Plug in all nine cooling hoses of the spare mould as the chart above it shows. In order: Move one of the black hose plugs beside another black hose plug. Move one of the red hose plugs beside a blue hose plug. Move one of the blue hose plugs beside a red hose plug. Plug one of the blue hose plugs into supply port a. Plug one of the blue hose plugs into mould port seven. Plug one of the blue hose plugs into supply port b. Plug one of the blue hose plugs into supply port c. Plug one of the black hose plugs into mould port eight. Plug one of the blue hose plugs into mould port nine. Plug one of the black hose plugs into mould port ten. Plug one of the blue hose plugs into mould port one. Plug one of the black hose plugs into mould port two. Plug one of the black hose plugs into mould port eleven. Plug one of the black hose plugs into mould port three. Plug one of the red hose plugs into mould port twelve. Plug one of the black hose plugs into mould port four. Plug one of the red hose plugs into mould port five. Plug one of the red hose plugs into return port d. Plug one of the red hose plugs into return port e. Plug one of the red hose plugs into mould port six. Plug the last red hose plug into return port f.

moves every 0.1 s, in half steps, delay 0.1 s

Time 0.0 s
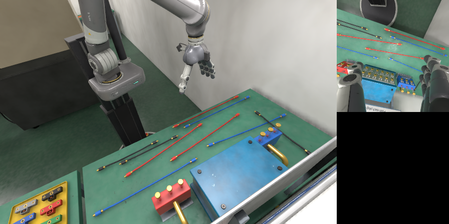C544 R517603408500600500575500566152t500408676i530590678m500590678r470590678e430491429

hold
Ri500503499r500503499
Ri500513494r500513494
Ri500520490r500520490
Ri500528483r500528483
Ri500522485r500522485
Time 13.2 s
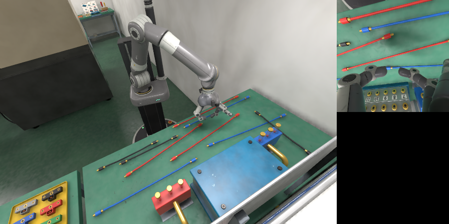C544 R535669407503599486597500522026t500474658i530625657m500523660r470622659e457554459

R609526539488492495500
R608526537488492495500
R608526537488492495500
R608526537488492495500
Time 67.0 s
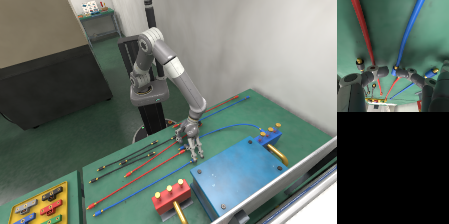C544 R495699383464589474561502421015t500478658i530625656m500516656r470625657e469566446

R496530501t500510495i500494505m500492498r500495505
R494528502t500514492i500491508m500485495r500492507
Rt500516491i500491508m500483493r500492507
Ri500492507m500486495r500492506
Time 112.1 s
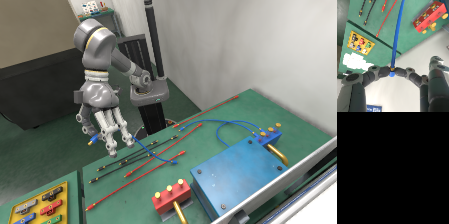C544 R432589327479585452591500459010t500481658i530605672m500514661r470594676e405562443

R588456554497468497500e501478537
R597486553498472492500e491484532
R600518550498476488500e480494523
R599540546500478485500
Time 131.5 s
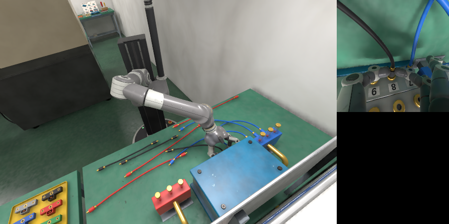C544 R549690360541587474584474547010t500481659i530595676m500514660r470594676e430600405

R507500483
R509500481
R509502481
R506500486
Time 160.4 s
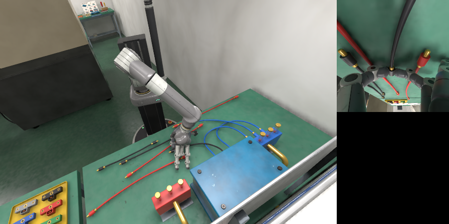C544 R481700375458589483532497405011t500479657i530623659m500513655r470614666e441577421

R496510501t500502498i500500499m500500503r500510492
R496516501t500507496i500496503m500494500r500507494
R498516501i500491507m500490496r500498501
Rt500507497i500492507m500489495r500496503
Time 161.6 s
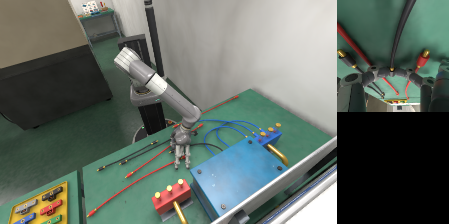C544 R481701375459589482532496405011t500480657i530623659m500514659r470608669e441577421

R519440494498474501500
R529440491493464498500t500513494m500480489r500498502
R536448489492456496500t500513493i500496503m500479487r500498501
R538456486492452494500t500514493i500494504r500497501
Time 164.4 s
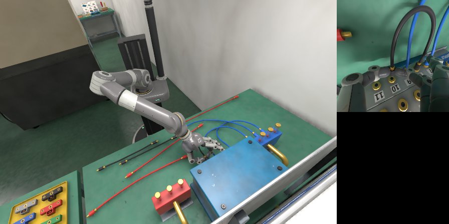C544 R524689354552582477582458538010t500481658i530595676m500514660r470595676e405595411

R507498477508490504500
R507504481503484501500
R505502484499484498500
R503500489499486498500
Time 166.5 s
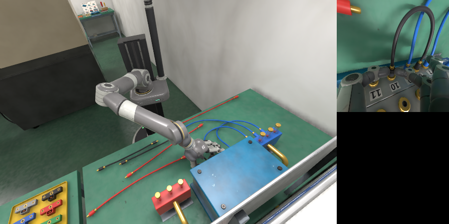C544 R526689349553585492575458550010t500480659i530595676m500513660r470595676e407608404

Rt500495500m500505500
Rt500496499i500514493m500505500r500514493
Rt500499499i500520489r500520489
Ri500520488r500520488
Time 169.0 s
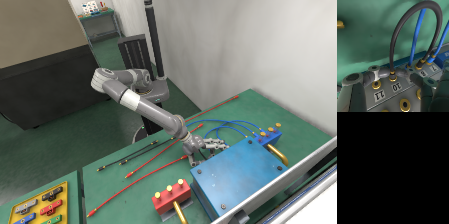C544 R525691351556577470581457540010t500481658i530624657m500515660r470624657e408592412

Rt500504497i500498502m500492495r500498502
Rt500510493i500494505m500482488r500495504
Rt500517489i500493506m500473480r500493506
Rt500518489i500492506m500471480r500492506
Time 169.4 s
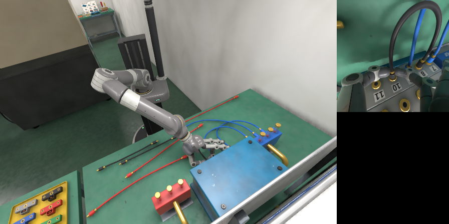C544 R526691351556577470581457540009t500481658i530622659m500514660r470623658e408592412

Rt500515491i500492506m500476484r500492506
Rt500512494i500492506m500480489r500492506
Rt500509495i500492505m500485491r500492505
Ri500492505r500492505
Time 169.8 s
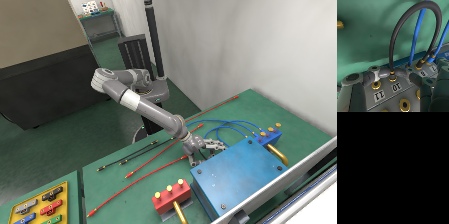C544 R526691351556577470581457540009t500482658i530613666m500514661r470613666e408592411

Ri500492505m500484491r500492505
R503498495503494503500i500492505r500492505
R506496492508488506500i500492504r500492504
R508496487508488504500t500511494i500494503m500482489r500492504
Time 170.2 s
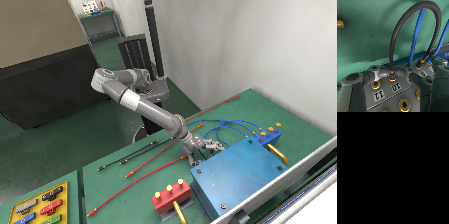C544 R526691351555578470581458540009t500482658i530604672m500514661r470605671e408594411

R510498484503490501500t500513494i500495502m500480488r500494503
R511498482t500514492i500496502m500478486
R512498479t500516491m500476484
R511498482t500518489m500473481
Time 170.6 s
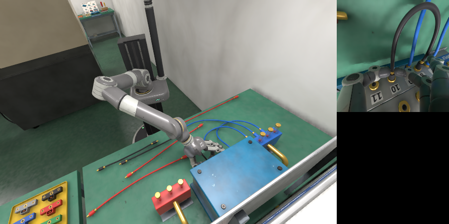C544 R527691349555580478579458545007t500482658i530596676m500512660r470596676e406601407

R507496483497498499500t500519489m500472480
hold
hold
R504498492m500471480
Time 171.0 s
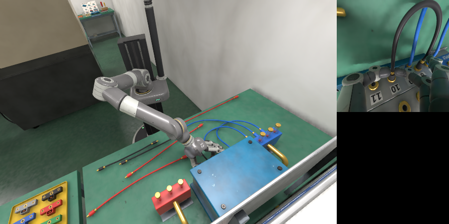C544 R527691349555580479579458545007t500483657i530595676m500513660r470595676e407601407

R500500500t500518489m500472480
R501500502t500513492i500508496m500479486r500507496
Rt500503497i500518490m500494495r500519489
Rt500495500i500521487m500506499r500521488
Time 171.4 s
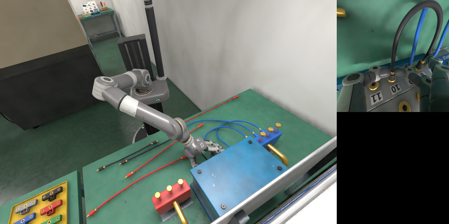C544 R527691349556580478579458545006t500483658i530596676m500513660r470596676e406601407

Rt500494501i500519487m500508500r500517489
Rt500494501i500515489m500509501r500511491
Rt500495501m500505501r500510491
Rt500498500m500501500r500507494
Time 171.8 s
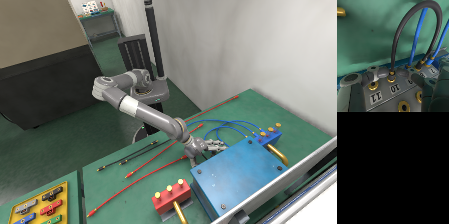C544 R527691349556580478578458546016t500479658i530618663m500518660r470617664e406601407

R496496501t500497500m500503500
R485480507
R471462515501502502500
R465456534499512504500m500501500
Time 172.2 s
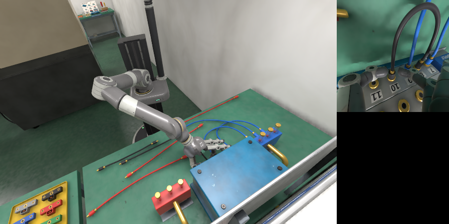C544 R526690350556580478578458546023t500476658i530625657m500522660r470625656e405600408

R463462549498524507500e497412556
R472476557497528509500e514414557
R478488555497530511500e538414559
R482494556497532511500e558412563
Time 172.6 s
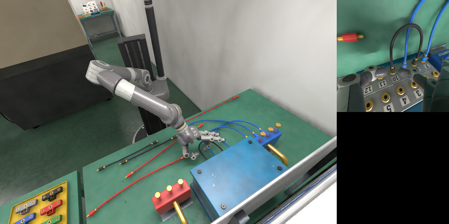C544 R518681359548582469586462534026t500474658i530625657m500524660r470625656e404582420

R481494567498538513500e569414571
R476494577499544515500
R473496582501548516500
R472498584502550518500e575452564
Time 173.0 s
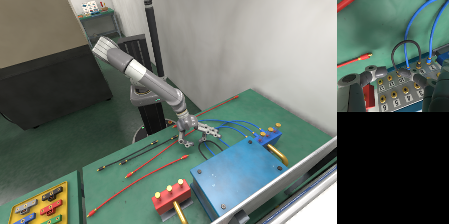C544 R513680374530585456595471508026t500474658i530625657m500524660r470625656e418564435

R471504587504552518500
R473510588505552517500
R471518587508552518500
R471526587510552518500
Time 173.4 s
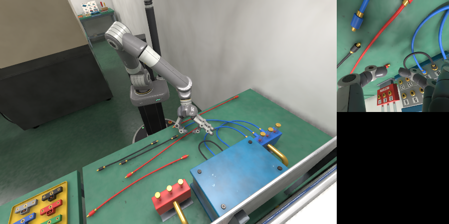C544 R506680392501587451594482470026t500474658i530625657m500524660r470625656e433556447

R474532584511550515500
R476534577511546515500e543528463
R481530559510534512500e533526464
R487522540509522508500
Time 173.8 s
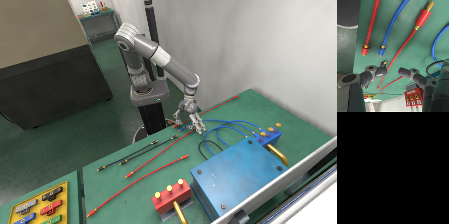C544 R499687410475589461578495437026t500474658i530625657m500524660r470625656e443559443

R493512525506514505500
R498508513503508501500
R497504505503504501500
hold
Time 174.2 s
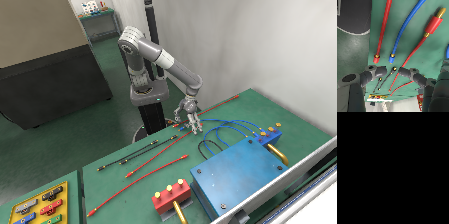C544 R497690417467589467569499428026t500474658i530625657m500524660r470625656e447561440

R501500502
hold
hold
hold
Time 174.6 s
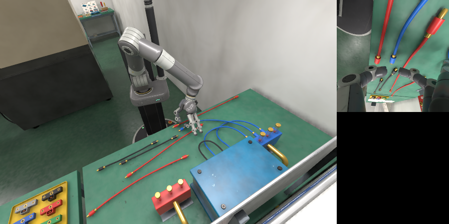C544 R497690417467589468569500428026t500474658i530625657m500524660r470625656e447562440

R503514497500506500500
R505528496500514500500
R507534496500516500500
R505534496500512500500
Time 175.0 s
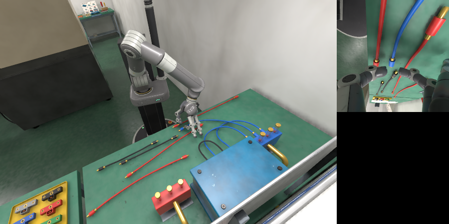C544 R497693417465589470565500424026t500474658i530625657m500524660r470625656e449564437

R501530497500506500500
R499524498
R500514500
Ri500501499
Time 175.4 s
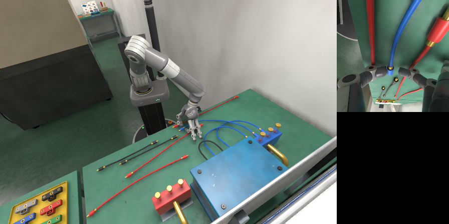C544 R498700416463589472560500420026t500474658i530625656m500524660r470625656e453569432

hold
Rt500504500i500499501m500496500
Rt500505498i500497503m500493497r500498502
Rt500511495i500494506m500484492r500494505
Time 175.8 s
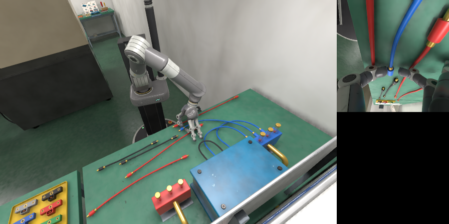C544 R498700416464589472560500420023t500476658i530627655m500522660r470625656e453569432

Rt500516492i500491508m500476486r500493506
Rt500514493i500491508m500480489r500492506
Rt500496503i500502498m500510507r500504496
R498502501503500501500i500502498m500514509
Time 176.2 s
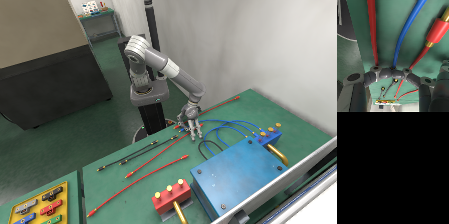C544 R498700416464589472560499420000t500486653i530624657m500506652r470617663e453569432

Ri500501499r500507495
Rt500495502i500501499m500509504
Rm500507504
R498506501t500501501m500504504
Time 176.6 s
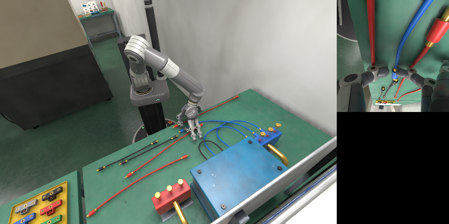C544 R498700416464589472560499420016t500479658i530625657m500518658r470625656e453569432

R498514501t500502500
R498518501i500501499m500497500
R499516498t500505500i500498502m500494498
Rm500493498r500501499
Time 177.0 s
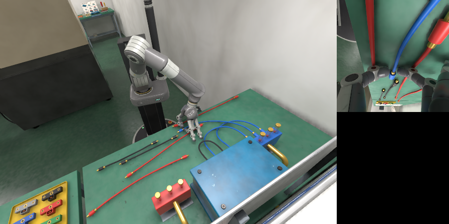C544 R498701416465589471560498420016t500480657i530627655m500520662r470624658e453569432

Rm500494499
Rt500503501m500495500
Rt500498500m500495500
Rm500495500
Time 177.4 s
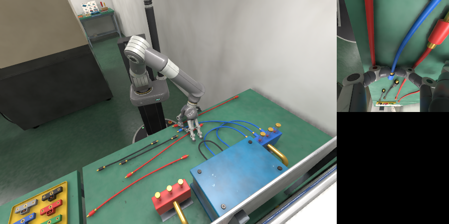C544 R498701416466589471560497420007t500483658i530628654m500513660r470623658e453569432

Rm500494500
Rm500494500
Rm500494499
Rt500504499m500495497r500501499
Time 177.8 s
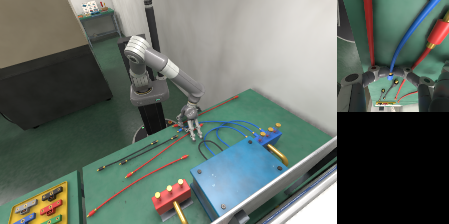C544 R498702416466589471560497420005t500480658i530627654m500508661r470623658e453569432

Rt500505498i500495504m500495496r500499500
Ri500494505r500499501
Rr500499501
Rt500505499i500493506m500493497
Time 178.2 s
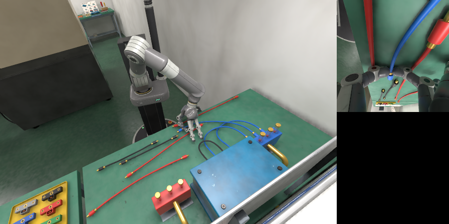C544 R498702416466589471560497420004t500481657i530628654m500508660r470620661e453569432

Rt500506498m500493496r500499500
Ri500495505
Rt500503499i500496504m500497497r500501499
Rt500499500i500497503m500505499r500504497
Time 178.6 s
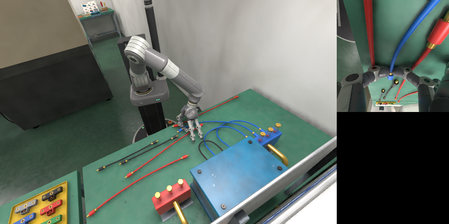C544 R498702416466589471560497420004t500481658i530628653m500508660r470619662e453569432

Rt500497500m500511500r500505496
Rt500496500i500496504m500511500
Rt500496501r500502498
Rt500496501i500495505m500503500
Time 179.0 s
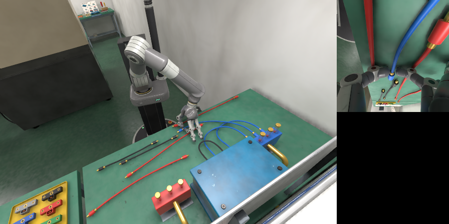C544 R498702416466589471560497420016t500480657i530629653m500519660r470624658e453569432

Ri500494506
R498508501t500493502m500503500
R498494501t500493502i500493506e498506494
R498476501t500493502i500493506m500503500
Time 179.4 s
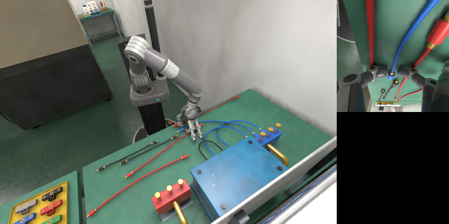C544 R498701416466589471560497420022t500476657i530628654m500521660r470625657e453569432

R498460501i500494505
R499452503t500501500i500499501
R497462505i500503498
R497476505t500503499i500503497
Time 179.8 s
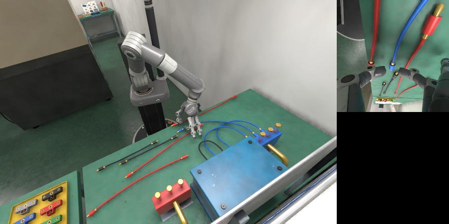C544 R498693416464589472560499420028t500472659i530622659m500523660r470625657e449565436

R497488503i500502498
R498494501
hold
R500498500
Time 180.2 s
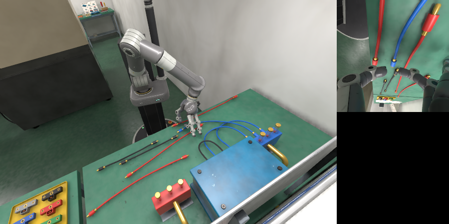C544 R497690417464589473560500420027t500474658i530624657m500524660r470625657e448563438

hold
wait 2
R494514494500504500500
R487528485500508500500
R486536483500510500500
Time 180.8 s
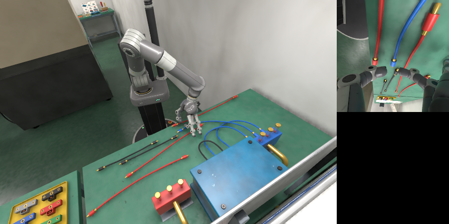C544 R497691417463589473559500420026t500474658i530624657m500524660r470625657e448564438

R490536488500508500500
R494532495e507522475
R497526497
R497514499
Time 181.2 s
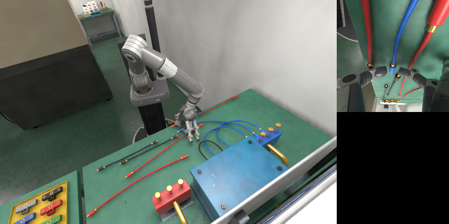C544 R495699414462589475555500416026t500474658i530624657m500524660r470625657e450569432

hold
R500504500
Rt500504500m500496500
Rt500502499i500498502m500496498r500499501
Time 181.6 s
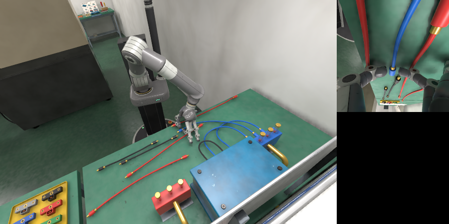C544 R494700414462589475555499416026t500474658i530626656m500524660r470625657e450569431

Rt500507497i500494505m500487494r500494505
Rt500513493i500493506m500479488r500493506
Rt500516492i500493506m500477487r500492506
Rt500499502i500499501m500506505r500504496
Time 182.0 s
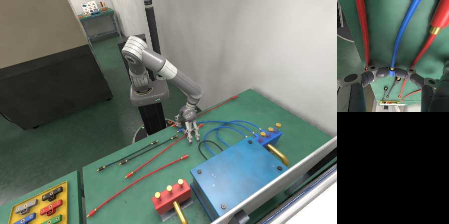C544 R494700414463589474555499416011t500479656i530625656m500514656r470620661e450569431

Rt500500501m500504504r500506495
R500512500t500505497i500495505m500498501r500502499
R500518500t500501500i500499501m500502502r500503498
R500516500
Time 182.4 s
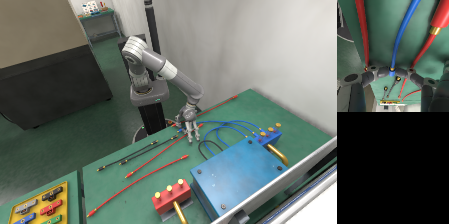C544 R494701414463589474555498416013t500480657i530627655m500515658r470623658e450569431

Rt500503500i500496503m500497500r500499500
Ri500495504m500495498
Ri500495505r500497502
Rr500496503
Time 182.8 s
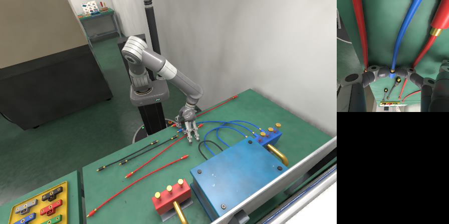C544 R495702414465589472554496416012t500481657i530625656m500516659r470621659e450569431

Ri500495504r500497503
Rr500497503
R500506500
R501484497507498508500
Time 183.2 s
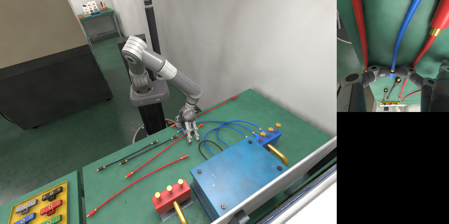C544 R495702414465590472555495416012t500481657i530625657m500516659r470618662e450569431

R505458494507494508500
R520436485504484505500
R538426475498474501500t500503499i500503498m500495498r500499501e486470534
R554424466495464497500e484470535
